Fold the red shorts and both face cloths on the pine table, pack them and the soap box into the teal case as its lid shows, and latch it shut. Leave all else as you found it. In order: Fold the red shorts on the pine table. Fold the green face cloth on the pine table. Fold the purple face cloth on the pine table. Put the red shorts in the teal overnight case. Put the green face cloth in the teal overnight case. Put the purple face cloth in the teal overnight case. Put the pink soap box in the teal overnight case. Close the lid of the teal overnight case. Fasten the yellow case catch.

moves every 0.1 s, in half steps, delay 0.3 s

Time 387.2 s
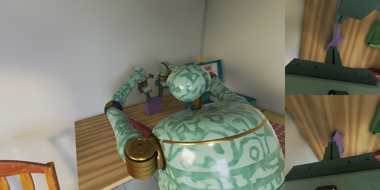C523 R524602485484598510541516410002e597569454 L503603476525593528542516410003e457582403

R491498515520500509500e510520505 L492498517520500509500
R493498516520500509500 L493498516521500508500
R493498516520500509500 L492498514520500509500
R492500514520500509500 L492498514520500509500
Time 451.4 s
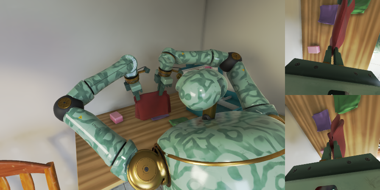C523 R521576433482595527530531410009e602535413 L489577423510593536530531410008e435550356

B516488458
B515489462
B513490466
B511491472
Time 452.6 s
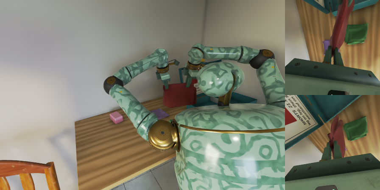C523 R564576455489595530506531405009e638535416 L532577454519593532506531405008e461550404

hold
hold
hold
hold
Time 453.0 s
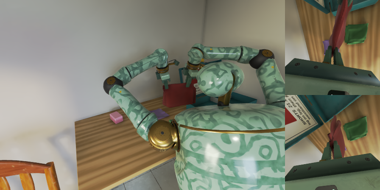C523 R564576455489595530506531405009e638535416 L531577454519593532506531405008e461550403

hold
hold
hold
hold
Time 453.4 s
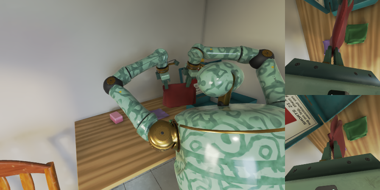C523 R564576455489595530506531405009e638535416 L531577454519593532506531405008e461550403

hold
hold
hold
hold
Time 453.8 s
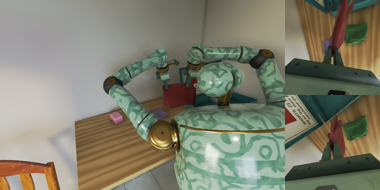C523 R564576455489595530506531405009e638535416 L531577454519593532506531405008e461550403

hold
hold
hold
hold
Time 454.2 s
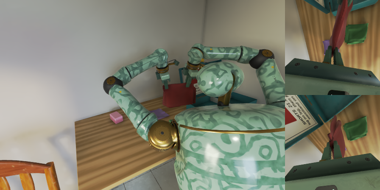C523 R564576455489595530506531405009e638535416 L531577454519593532506531405008e461550403

hold
hold
hold
hold
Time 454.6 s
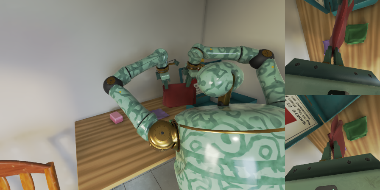C523 R564576455489595530506531405009e638535416 L531577454519593532506531405008e461550403

hold
hold
hold
hold
